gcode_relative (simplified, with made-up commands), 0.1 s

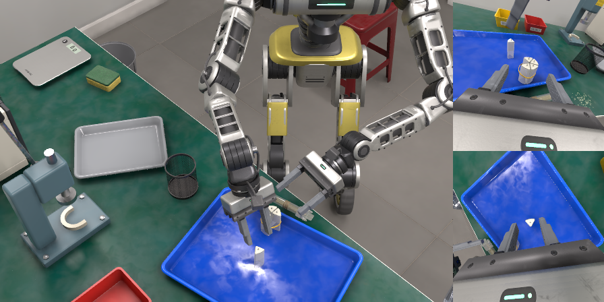R 681 -193 878, 35 22 -91, 55 -83 1, 44. L 550 -108 836, 53 -77 -34, -82 -57 0, 78. Camera 1368 -216 1936, -66 -4 -75, -3 100 -3

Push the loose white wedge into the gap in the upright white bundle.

T1 G91 G1 X2.8 Y1.2 Z-5.1 A-0.1 B-0.2 C-1.3 S43.6
T2 G91 G1 X0.5 Y0.4 Z0.0
